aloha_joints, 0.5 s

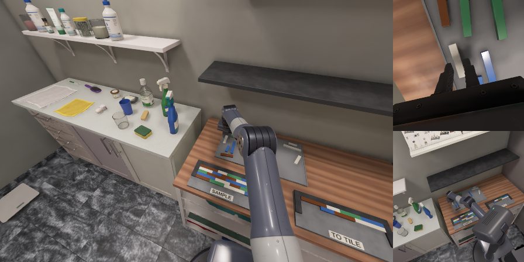R joints -25 71 34 -6 64 -152, 696 278 871, 21 -1 -98, 0 -100 1, 22. Torso joints 504. Base. Camera 18 188 1535, 67 29 -69, 40 -92 0
[-0.442, 1.237, 0.597, -0.107, 1.124, -2.661, 0.20, 0.504, 0.000, 0.000, 0.000]

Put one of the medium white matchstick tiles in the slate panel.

[-0.440, 1.256, 0.582, -0.096, 1.113, -2.684, 0.20, 0.504, 0.000, 0.000, 0.000]
